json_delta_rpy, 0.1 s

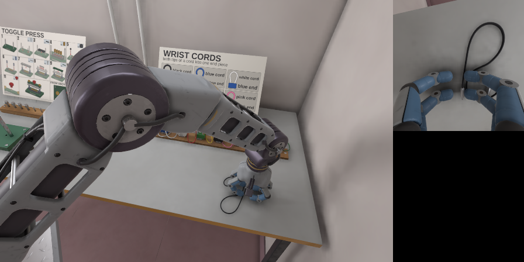R 957 -1 -2, 3 3 -100, -65 76 0, 18, tips 18 -17 130, 18 17 130, -18 18 130, -18 -18 130. Camera 601 -259 622, 38 63 -67, 87 -49 3

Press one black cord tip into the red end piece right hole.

{"arm": {"position": {"x": 2.3, "y": -2.6, "z": 0.0}, "grip": 0.15, "middle": {"middle_x": 0.0, "middle_y": -1.1, "middle_z": -0.5}}}
